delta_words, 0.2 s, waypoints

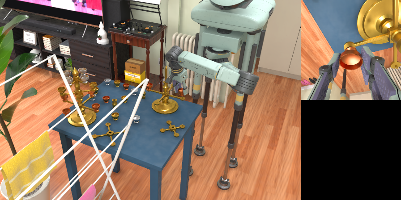R 169 898 1435, 21 95 21, -69 0 73, 38. Base. Camera 1044, 0 56 83, 100 0 0

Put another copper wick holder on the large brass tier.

R right 8 down 6 away 2 cw 1 tipright 1 close 9 B501500500
